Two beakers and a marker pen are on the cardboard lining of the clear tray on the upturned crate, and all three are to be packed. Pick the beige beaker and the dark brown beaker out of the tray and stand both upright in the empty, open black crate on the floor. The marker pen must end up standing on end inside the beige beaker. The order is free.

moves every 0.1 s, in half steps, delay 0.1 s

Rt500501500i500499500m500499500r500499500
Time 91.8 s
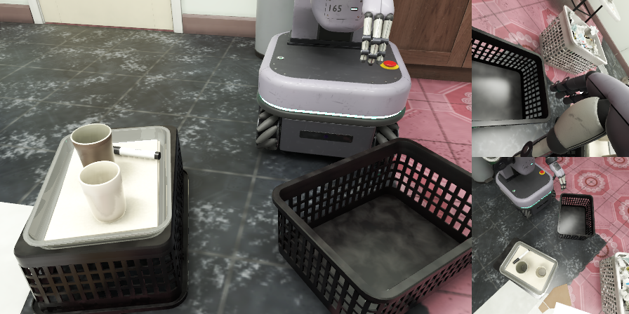C535 R564560423500600500480500402081t513490603i518589604m503590605r489590602e508476470

R484504498t500509501i500491501m500491500r500491500
R462512495501500504500t500511501i500487501m500488500r500488500
R431524491501500507500t500515501i500486501m500488500r500489500
R404534489501500510500t500513500i500488500m500488500r500488500
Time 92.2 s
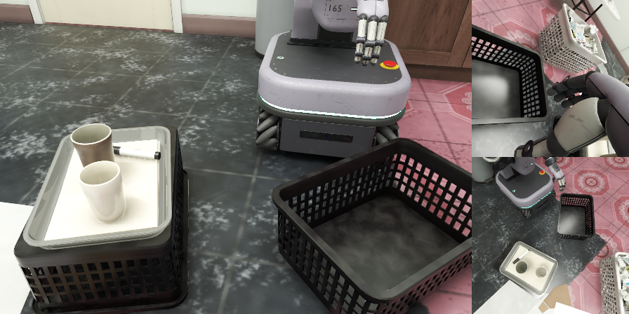C535 R560561422499600500480500402069t513498604i518579605m503580605r490580602e506477470

R384540486503500511500t500512500i500489500m500488500r500488500
R373544485503500511500t500502500i500499500m500495500r500493500
R370544485503500511500t501512499i500494499m500497499r500494500
R370546485503500511500t500503500i500497500m500496500
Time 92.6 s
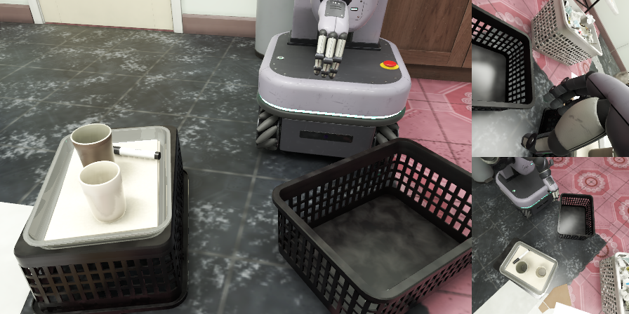C535 R540568420493600501480500402048t513509605i518569606m503569605r490569602e495480473

R369546484502502514500t500504500m500495500r500497500
R369546484502502514500t500511498i500493499m500495499r500498500
R367546485502502514500t502526493i500484497m500492498
R367544485502500514500t500498500i500501500m500499500e444542534
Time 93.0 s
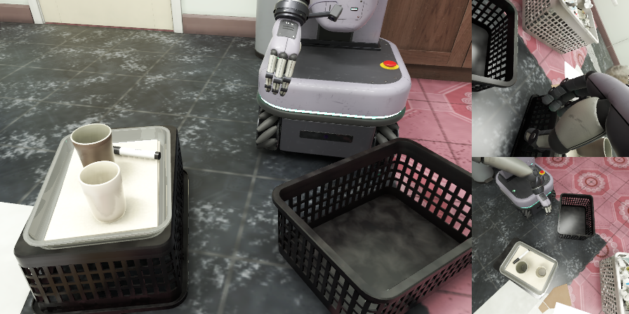C535 R518576417486599503479500402032t513519604i518562605m503564605r490566602e483486478

R369544487502500514500m500502501
R369544484502500514500
R369546484502500514500
R369546484503500511500i500501500e468536516
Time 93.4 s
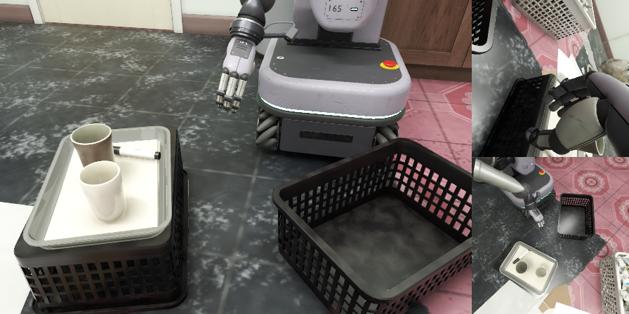C535 R495583414479598504479500402037t513515604i518564605m503565605r490565602e475493484

R369546484503502511500e470538512
R370548485501502513500e474538505
R372552487502500514500e477540497
R376556486502500514500e480542488
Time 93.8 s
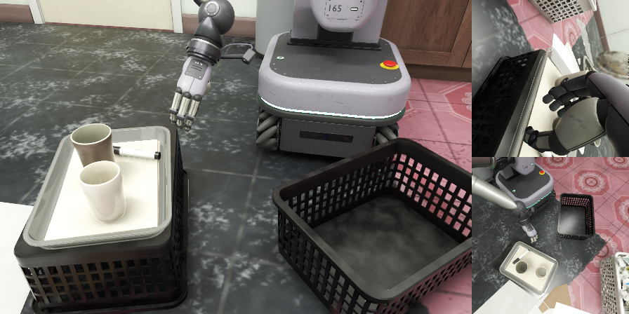C535 R473592412473596506479500402039t513514604i518565605m503565605r490565602e470499486

R394558487e482546484
R421560492501500507500e485548481
R452546496500500506500e488538490
R476526498
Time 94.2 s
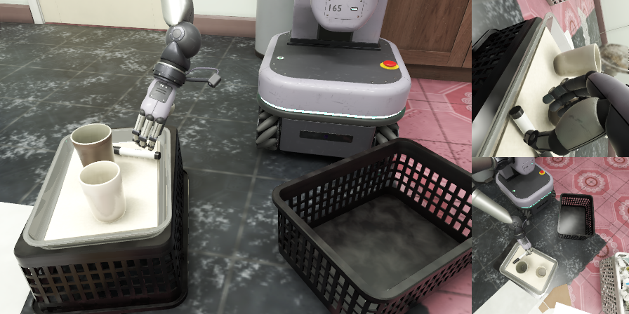C535 R457600410468594507479501402039t513514604i518565605m503565605r490565602e467507483

R493508498
hold
hold
hold
hold
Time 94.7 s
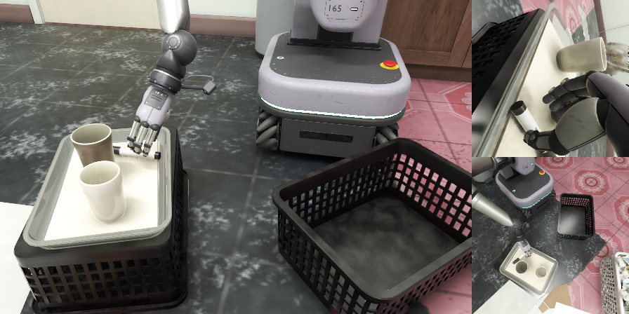C535 R454604409466594507479500402039t513514604i518565605m503565605r490565602e466510482

hold
R501496499
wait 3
R501500501
R500504503
R500508503500502500500
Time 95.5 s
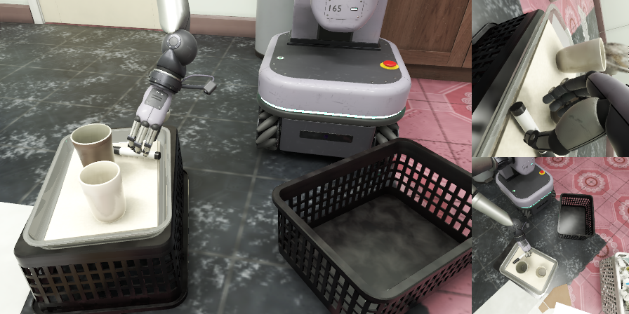C535 R454604409466594507479500402039t513514604i518565605m503565605r490565602e466509482

R497510503
R497510503500502500500
R497510503500502500500
R497510503
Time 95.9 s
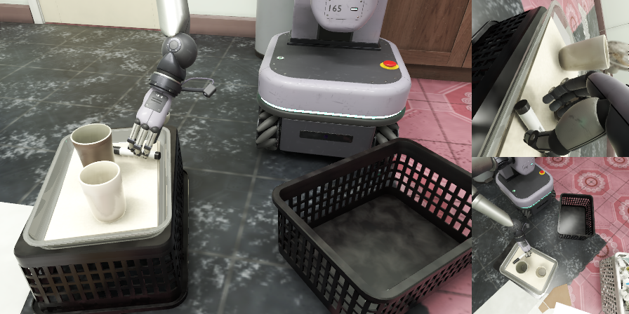C535 R454606410467594507478500402039t513514604i518565605m503565605r490565602e466511482

R497510503500502500500
R499512501
R499512501
R501512501
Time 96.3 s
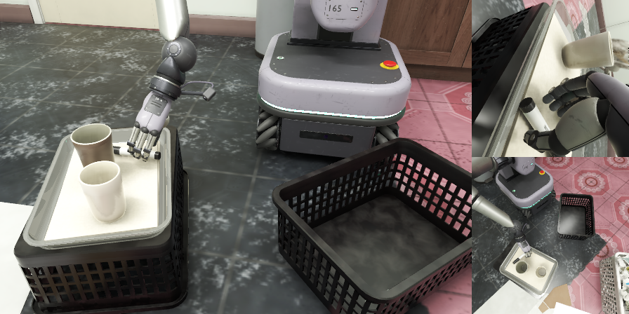C535 R453608410467594508477500403039t513514604i518565605m503565605r490565602e465512482

R501512501
R500512500
R500512500
R500512500
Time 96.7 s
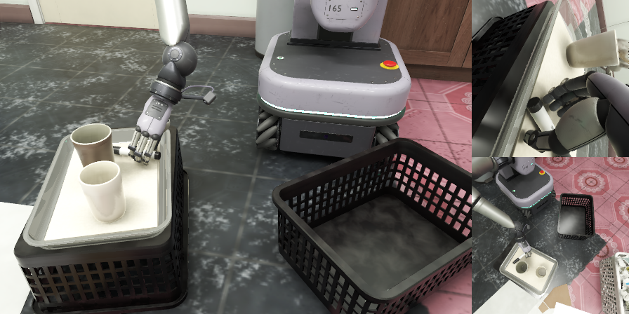C535 R453610410467594508477500403039t513514604i518565605m503565605r490565602e465514481

R500498500
R500498503
hold
hold
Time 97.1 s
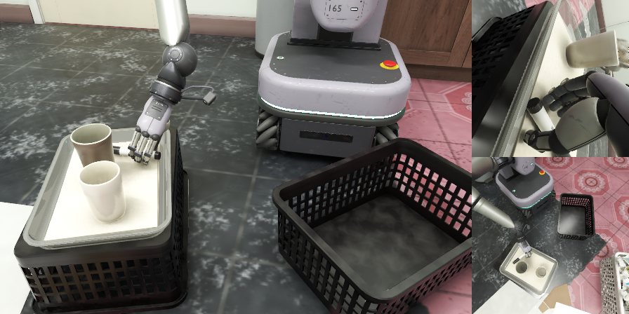C535 R453610410467594508477500403038t513514604i517564605m503565605r490565602e465514481

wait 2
R500498500
hold
Ri501501501
hold
R500498500
hold
Ri500501500
hold
Rt500505500i500493499m500495500r500495500
hold
Rm500495500r500495500
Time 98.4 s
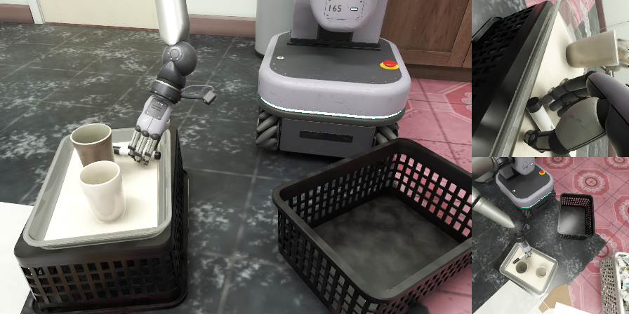C535 R453610410467594508477500403037t513514604i518564606m503564605r490564602e465513481

Rt500504500i500495500m500495500r500494500
Rt500504500i500496500m500495500r500494500
Ri500496500m500495500r500494500
Rt500504500i500495500m500495500r500494500
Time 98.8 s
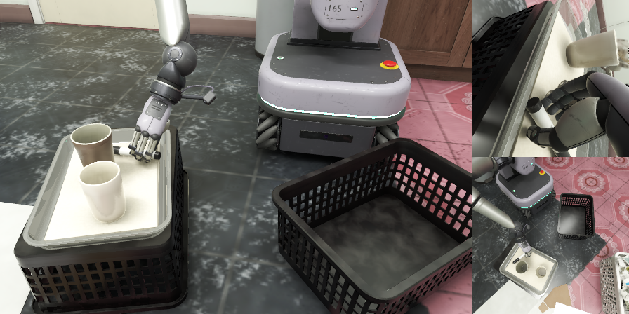C535 R453610410467594508477500403025t513520604i518556605m503558605r490557602e465513481

Rt500504500i500495500m500495500r500494500
Rt500504500i500495500m500495500r500494500
Rt500504500i500495500m500495500r500494500
Rt499500500i500498500m500495500r500494500
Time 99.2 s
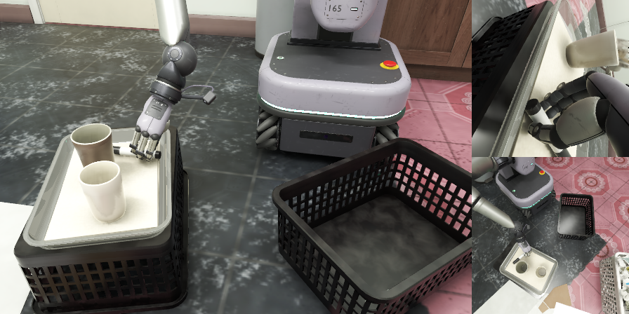C535 R453610410467594508477500403016t513524605i518551605m503552605r490550602e465513481

Rt500505499i499498499m500499499r500497500
Rt501512497i499495498m500499499
Rt502518494i499492497m500498498
R500496500t501518494i500491497m500496498r500499499
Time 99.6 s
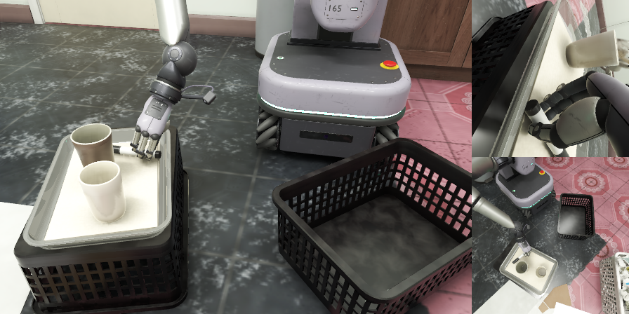C535 R453610410467594508477500403014t513524605i517550605m503550605r489546603e465513481

R500490500i500489496m500494498r501495498
R500482500
R501474501r500496498
R501468501
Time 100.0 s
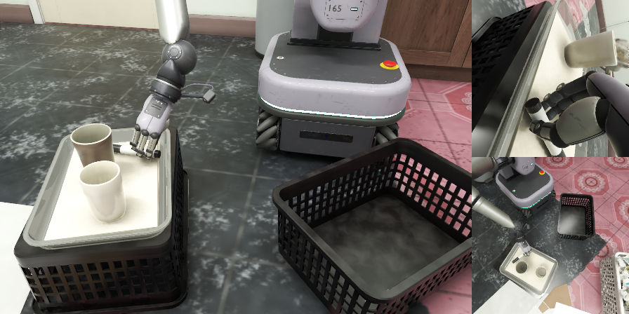C535 R453608410467594508477500403012t513526604i518550606m503550605r490545602e465512481

R500462500r500499500
R500456500
R500450500e510466513
R500456500e510470513
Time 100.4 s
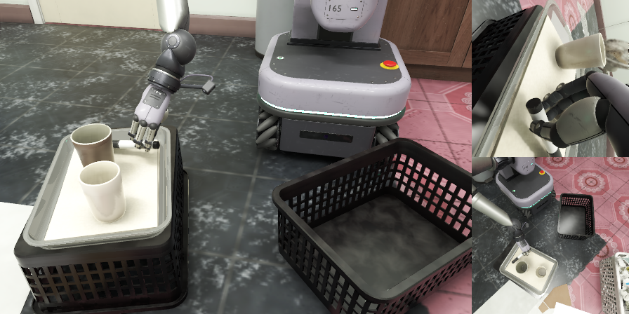C535 R453603410467594508477500403011t513526604i518550606m503550605r490542601e466508483

R500470500e507482507
Re504490502
hold
hold
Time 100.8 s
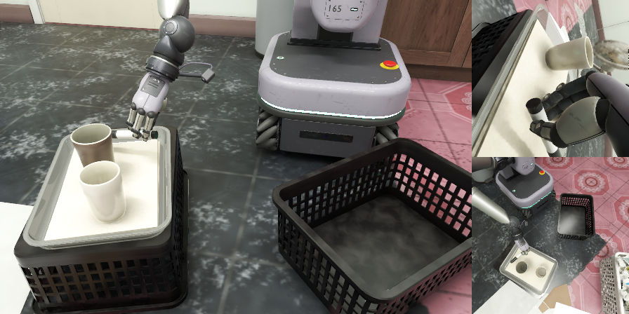C535 R453597410467594508477500403011t513526604i518550606m503550605r490542602e468504484

hold
R500472497499502496500
R499444493499506490500e518460510
R497410489496508482500e535436514
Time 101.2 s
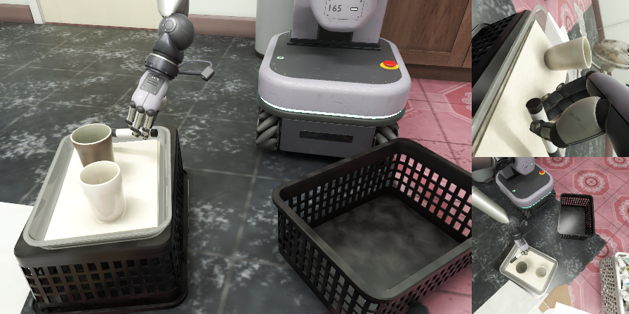C535 R453595410468594508476500403011t513527604i518550606m503550605r490542602e468503484

R493390484494512476500e545424515
R491376476489514469500e532442528
R490374466487516466500e502480542
R490388457484518460500e476518542
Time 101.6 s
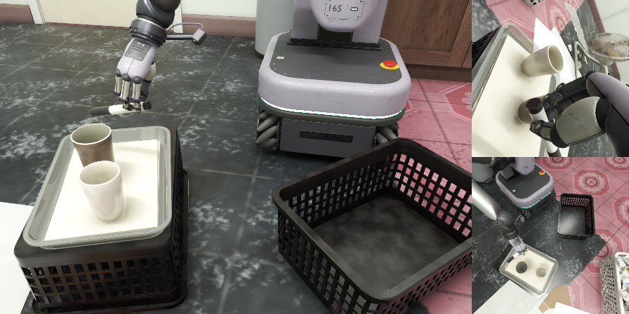C535 R452577407483598506470500405011t513527604i518550606m503550605r490542602e474492487

R493406455484516457500
R491428450484516457500
R489444447483516459500
R487462446481518460500
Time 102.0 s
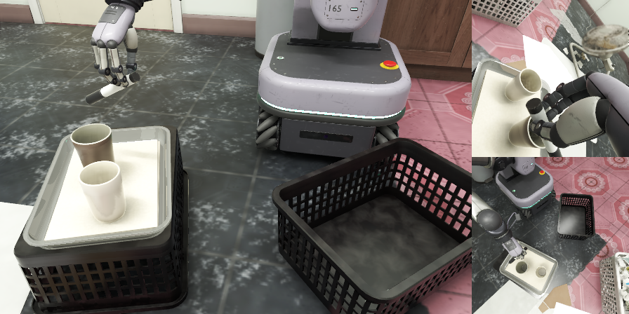C535 R451563400504600498461500408011t513527604i518550606m503550605r490542602e469497493

R487472443480518461500
R486480442480518461500
R487482440478518463500
R487484440475518463500
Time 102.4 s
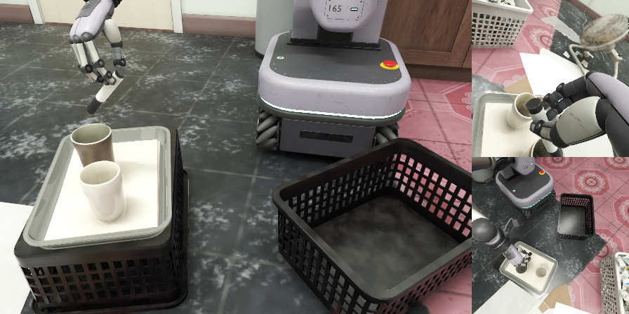C535 R450558390526596486452501412011t513527604i518550606m503550605r490542602e466504488

R487484440474520464500e489550469
R486488442474520464500e489556469
R486490442474518464500e492558469
R489494442473518465500e497554467
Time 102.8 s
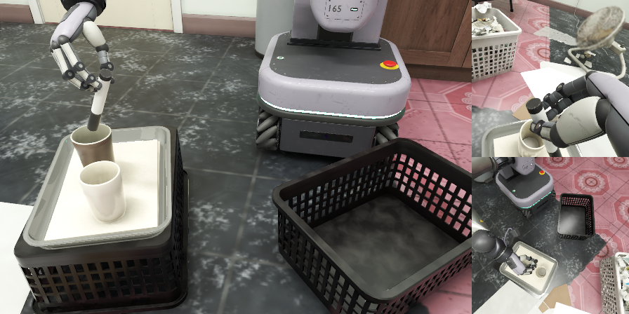C535 R448555378546583468442501419011t513527604i518550606m503550605r490542602e465512482

R489502445473518468500e498556469
R491516456478516474500e498556474
R494528467482512481500
R496524482
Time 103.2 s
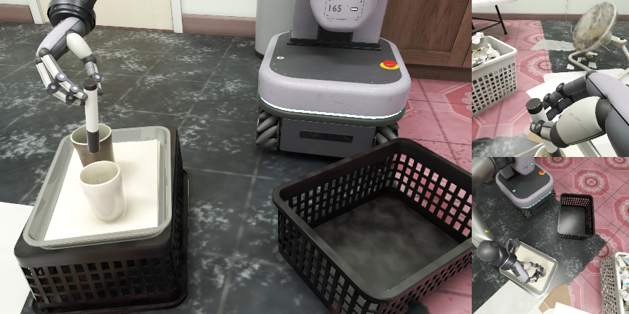C535 R447556368556568453435501424011t513527604i518550606m503550605r490542602e465521477

R497514491
hold
R500500500499500499500
hold
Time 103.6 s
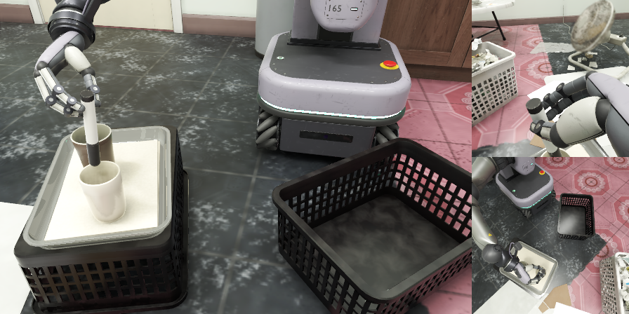C535 R446558366557565449433500426011t513527604i518550606m503550605r490542602e465525476

hold
hold
R503522497
R503548497i498488495m501494497e497536494
R501570499e496554496
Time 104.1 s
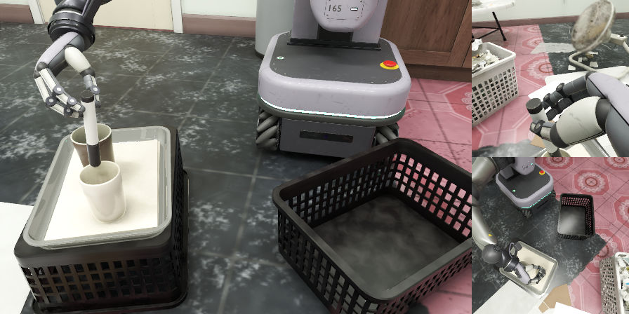C535 R446559366557564449433500426011t513527604i518550606m503550605r490542602e465526475

R500576503
R498574504
R496566504e503548497
R497556503e503546494
